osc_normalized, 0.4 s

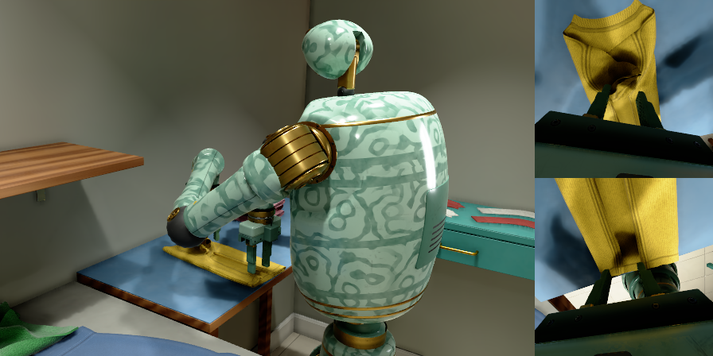R 259 54 43, 0 0 -100, -14 -99 0, 44. L 463 4 54, 0 0 -100, -53 -85 0, 44. Base. Camera -347 1035 566, 50 -83 -25, -85 -52 4

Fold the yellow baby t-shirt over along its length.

[0.000, 0.000, 0.000, 0.000, 0.000, 0.000, 0.19, -0.042, 0.079, 0.009, 0.000, -0.004, 0.035, 0.21, 0.000, 0.000, 0.000]
